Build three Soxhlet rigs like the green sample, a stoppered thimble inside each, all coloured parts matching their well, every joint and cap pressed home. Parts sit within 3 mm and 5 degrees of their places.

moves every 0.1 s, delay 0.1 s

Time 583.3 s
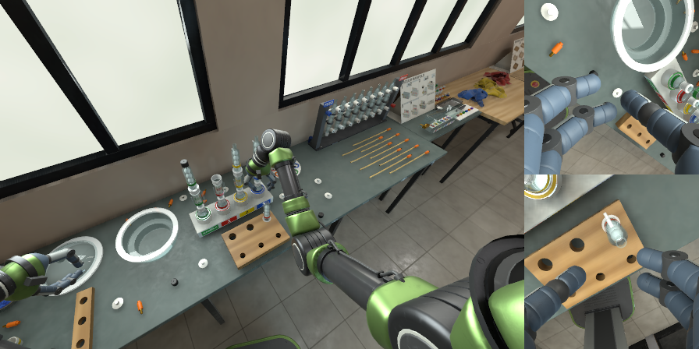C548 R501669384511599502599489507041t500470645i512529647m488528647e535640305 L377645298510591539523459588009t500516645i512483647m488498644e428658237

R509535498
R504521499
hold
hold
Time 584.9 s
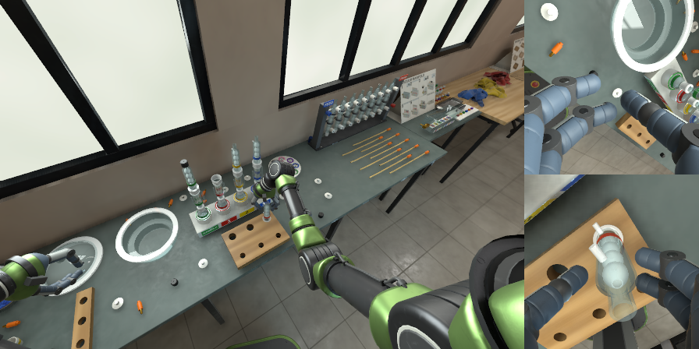C548 R505701383508600500600492501038t500472646i512527647m488527646e538645299 L377645298510591539523459588009t500516645i512483647m488498644e428658237

hold
hold
hold
Rt500505500i500495500m500496501
Ri500494500
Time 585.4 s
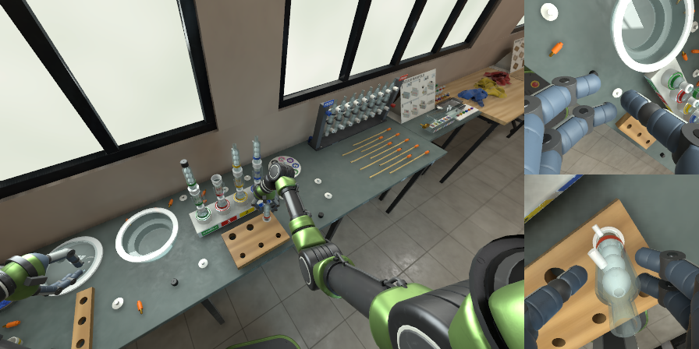C548 R505703383508600500600492501038t500471646i512527647m488527646e538645299 L377645298510591539523459588009t500516645i512483647m488498644e428658237

Rt500505500i500494500m500495500
Rt500505500i500494500m500494500
Rt500505500i500494500m500494500
Rt500505500i500497500m500494500
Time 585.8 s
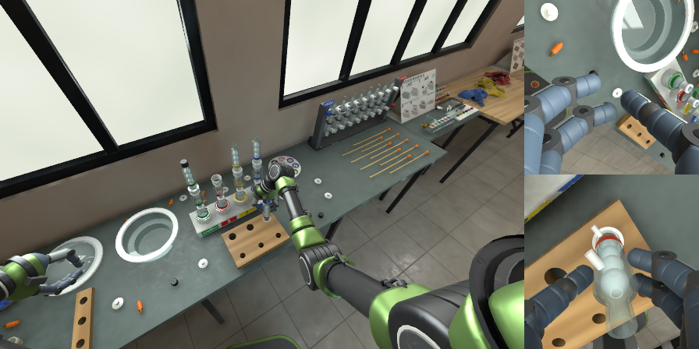C548 R505703383508600500600492501026t500477646i512521647m488521647e538645299 L377645298510591539523459588009t500516645i512483647m488498644e428658237

Rt500507498i500494498m500494498
Rt500521491i500483493m500484493
Rt500532482i500474488m500475488
Rt500534480i500472487m500472487
R500497499t500533481i500471487m500471487
